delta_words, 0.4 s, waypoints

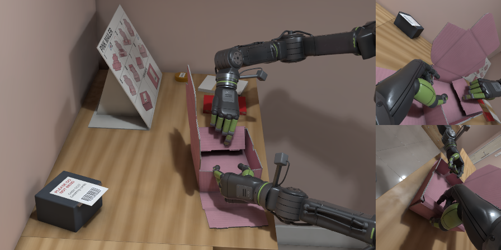R 128 822 1438, -14 99 -7, 6 -6 -100, 23, tips 15 21 125, 15 74 126, 6 44 73, -10 40 63, -22 40 58. L 125 799 1240, -12 18 98, 99 -3 13, 28, tips 15 -17 124, 15 -76 126, 6 -43 74, -10 -41 66, -22 -39 59. Base. Camera 872, 1 48 88, 100 -3 0

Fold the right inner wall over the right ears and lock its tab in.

R right 1 down 16 near 2 tipaway 15 tipleft 1 close 10t500509498i501494499m500499500r500500502l500500501 L down 1 tipright 1 close 1t499500501i499500500m500500500r500500499l500500499 B500500500
